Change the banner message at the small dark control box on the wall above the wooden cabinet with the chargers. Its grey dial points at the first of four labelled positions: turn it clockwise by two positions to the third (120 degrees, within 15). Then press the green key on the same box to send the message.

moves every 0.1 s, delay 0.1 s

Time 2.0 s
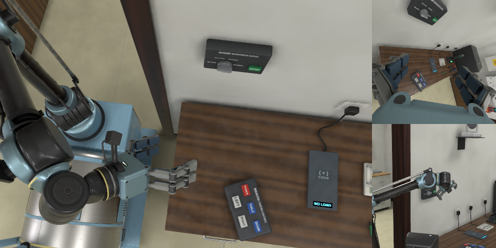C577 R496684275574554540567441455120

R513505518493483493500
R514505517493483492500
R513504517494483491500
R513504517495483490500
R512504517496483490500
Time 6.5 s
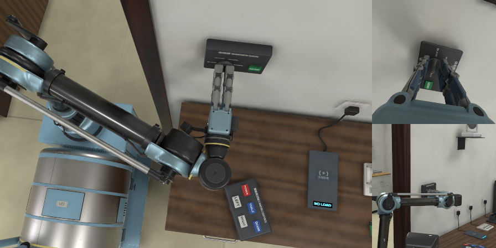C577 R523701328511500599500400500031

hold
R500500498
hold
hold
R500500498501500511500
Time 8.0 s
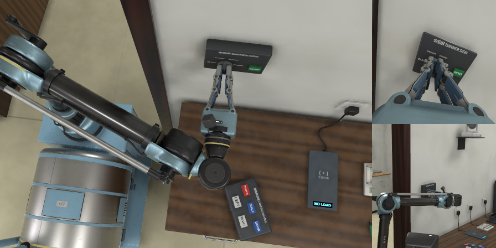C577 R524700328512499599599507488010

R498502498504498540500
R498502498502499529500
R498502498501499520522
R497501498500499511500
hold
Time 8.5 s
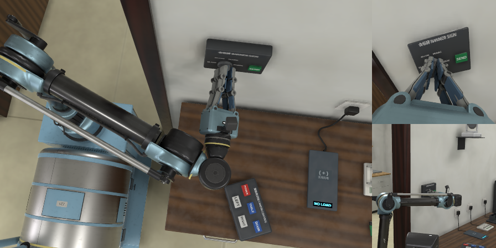C577 R524701328511499599585552491021

hold
R501500499
hold
hold
hold
R499499491500502500500
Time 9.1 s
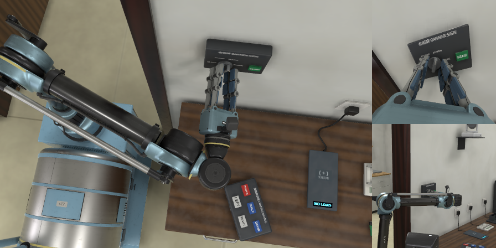C577 R524701328511500599585552491032

R499499483499504500500
R502500480494505501500
R508501482488503502468
R516503485484503503500
R524505488482503503500
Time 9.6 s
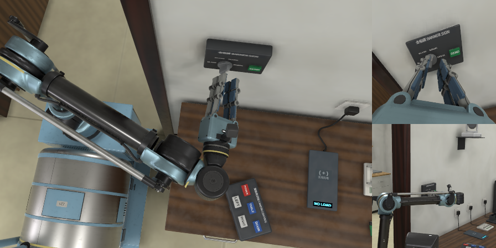C577 R526702320517515598583551478005

R529506496481503503500
R531506502480503503500
R527504507481503503500
R520502509483503503500
R512500511487503502500
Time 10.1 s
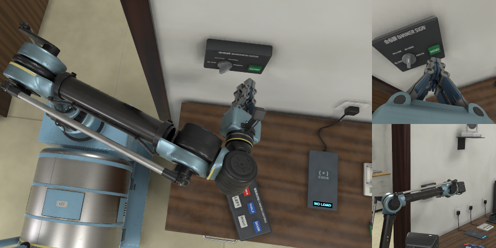C577 R540704321519546587579545459000

R506499511492502501500
R502499510496501500500
R501499509499501500500
R501499508
R501500505
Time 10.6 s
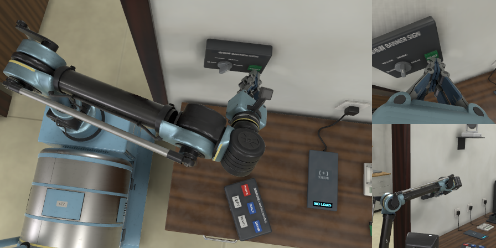C577 R541704327520553582578542453000

R500500503
hold
hold
R499500493
R498499484
R496494473
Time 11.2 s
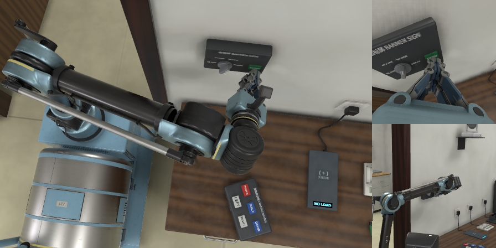C577 R541704325521553582578542453000

R494490467500500500540
R493486460500500500540
R492484457500499500540
R492485458500499500540
R493487463500500500540
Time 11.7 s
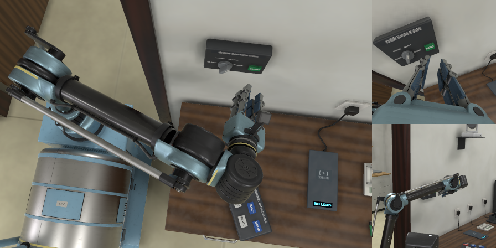C577 R538698307520553582578542454046

R495490473500500500540
R497493482500500500540
R499497491500500501526
hold
R500499499
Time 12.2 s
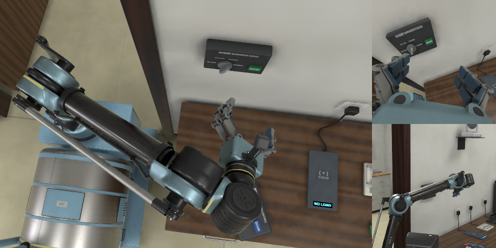C577 R536695297520553582578542453120

hold
hold
hold
hold
hold
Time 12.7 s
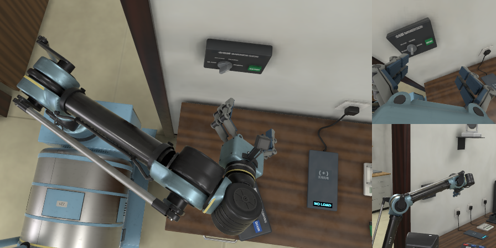C577 R536694298520553582578542453120

hold
hold
hold
hold
hold
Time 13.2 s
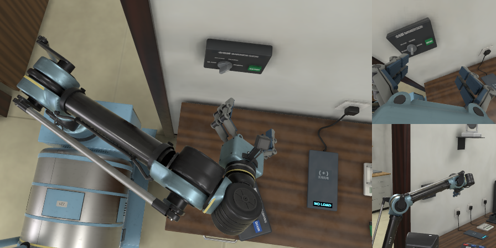C577 R536694298520553582578542453120

done
